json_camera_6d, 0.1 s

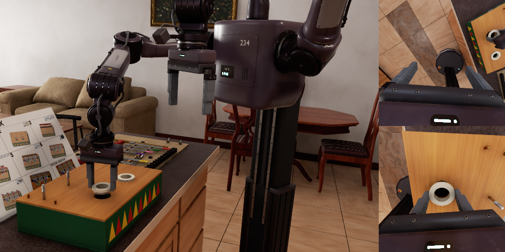R -251 169 1000, -5 97 24, -98 -10 18, 56. L -1 -49 775, -5 97 24, -63 -21 75, 110. Base. Camera 548, 5 -97 -24
{"right": {"position": [-0.251, 0.169, 1.000], "rotation": [-0.193, 0.224, -0.955, -0.980, -0.096, 0.175], "gripper": 0.056}, "left": {"position": [-0.001, -0.049, 0.775], "rotation": [-0.777, 0.112, -0.619, -0.627, -0.215, 0.749], "gripper": 0.110}, "base": [0.000, 0.000, 0.000]}

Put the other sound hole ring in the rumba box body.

{"right": {"position": [-0.252, 0.177, 1.002], "rotation": [-0.193, 0.224, -0.955, -0.980, -0.096, 0.175], "gripper": 0.046}, "left": {"position": [-0.001, -0.048, 0.775], "rotation": [-0.777, 0.111, -0.619, -0.627, -0.215, 0.749], "gripper": 0.110}, "base": [0.000, 0.000, 0.000]}
